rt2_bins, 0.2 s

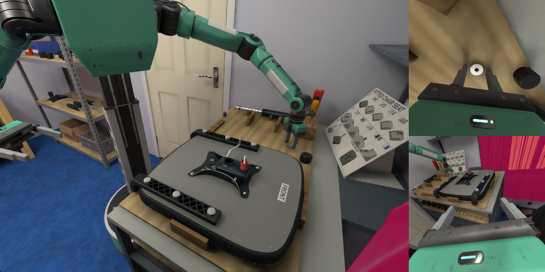R 292 -316 229, 63 73 -26, 76 -65 -1, 110. L 585 587 30, 0 0 -100, 89 -45 0, 45. Base. Camera 947 -195 523, -70 51 -51, 59 80 -1

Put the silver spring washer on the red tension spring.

0 128 128 128 128 128 128 0 128 128 126 128 128 128 152 128 128 128
